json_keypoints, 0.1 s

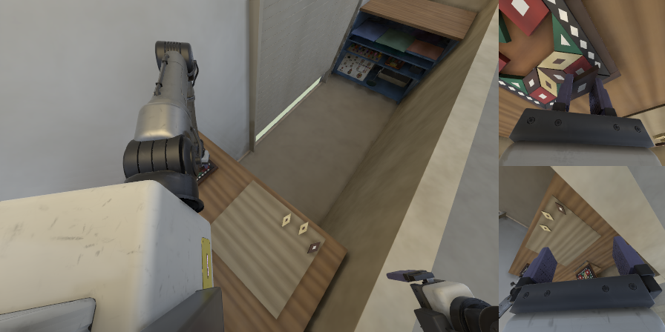R 480 -80 1244, 0 0 -100, 0 -100 0, 94. L -8 523 884, 0 0 -100, 98 -18 0, 30. Base. Camera 170 63 1668, 8 46 -88, 99 -16 0
{"right": {"points": [479.7, -80.4, 1364.4, 479.7, -23.4, 1244.5, 479.7, -137.4, 1244.4]}, "left": {"points": [-8.1, 522.9, 1004.3, 16.2, 518.5, 884.2, -33.0, 527.3, 884.3]}, "base": [0.0, 0.0, 0.000]}

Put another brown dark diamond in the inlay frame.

{"right": {"points": [479.6, -80.4, 1364.4, 479.7, -23.4, 1244.4, 479.7, -137.4, 1244.4]}, "left": {"points": [-41.0, 551.2, 1001.3, -31.1, 549.6, 881.3, -51.4, 552.7, 881.3]}, "base": [0.0, -0.3, 0.000]}
